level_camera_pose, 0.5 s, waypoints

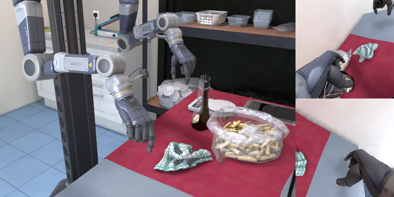R -19 438 685, 0 100 0, 65 0 -76, 46, tips 15 5 125, 15 88 125, 6 43 74, -10 40 66, -21 39 60. L 134 372 1047, -1 100 0, -56 0 83, 44, tips 15 -5 124, 15 -85 125, 6 -43 74, -10 -40 66, -21 -39 60. Camera 624, 0 40 92, 100 -1 0
R495610421500600500565500424046t500500500i500500500m500500500r500500500l500500500 L534593512499600500444500583044t500500500i500500500m500500500r500500500l500500500

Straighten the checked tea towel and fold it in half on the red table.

R501619432500600500584500446017t500520500i500478500r500500501 L534608501500600500451500587015t500479500i500517500
